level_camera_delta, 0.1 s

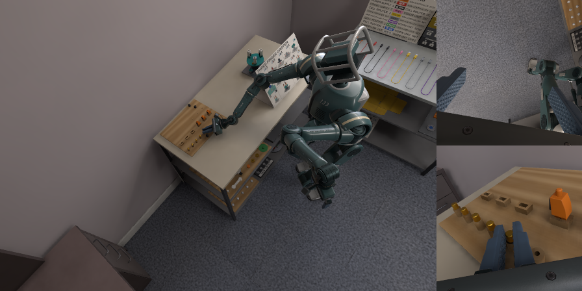R -326 1507 1011, -95 30 -10, -10 0 99, 11. L 253 1170 418, 0 100 0, -21 0 98, 110. Base. Camera 1548, -13 85 50, 99 15 0

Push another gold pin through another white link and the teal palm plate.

R500496500500500500496 L500500500 B500500500
